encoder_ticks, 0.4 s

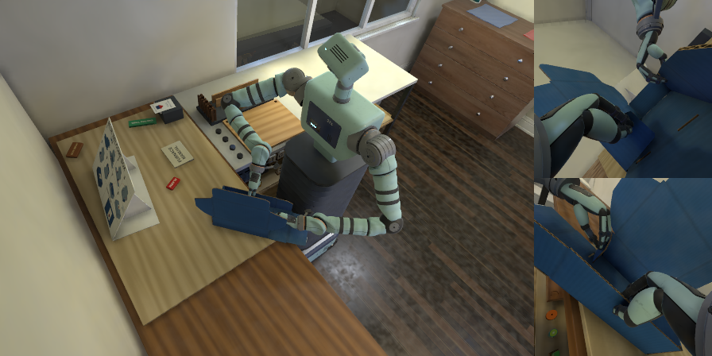R joints 61 44 -80 120 40 -71 88, 407 -22 870, 9 6 -99, 81 58 11, 0, tips 13 35 102, 17 43 104, 3 45 103. L joints 4 45 -34 113 28 -3 9, 420 128 862, 53 -47 -71, -53 47 -71, 0, tips 13 -39 103, 19 -46 106, 3 -39 104. Torso joints 279. Base. Camera 920 601 2050, -42 -45 -79, -80 59 9
2742,2546,1135,3416,2506,1239,3046,0,13,35,102,17,43,104,3,45,103,2096,2559,1656,3338,2363,2019,2147,0,13,-39,103,19,-46,106,3,-39,104,279,0,0,2048

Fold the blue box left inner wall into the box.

2736,2541,1131,3408,2500,1241,3047,1,19,65,83,16,17,87,4,37,99,2093,2340,1775,3330,2328,1726,2196,0,12,-39,103,19,-44,105,4,-40,104,279,0,0,2048
